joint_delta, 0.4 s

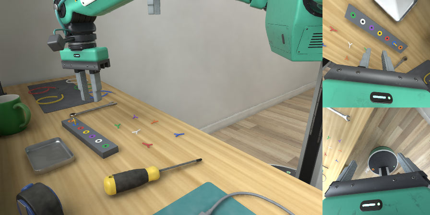R joints 108 13 -87 84 -73 98 -107, 577 26 309, 0 0 -100, 0 -100 0, 110. L joints 104 46 -117 77 104 -76 -78, 687 379 105, -1 0 -100, 97 -26 -1, 30. Torso joints 579. Camera 417 891 286, 16 -91 -37, -99 -16 -4

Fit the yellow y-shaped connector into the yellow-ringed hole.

L444431525367509506273500
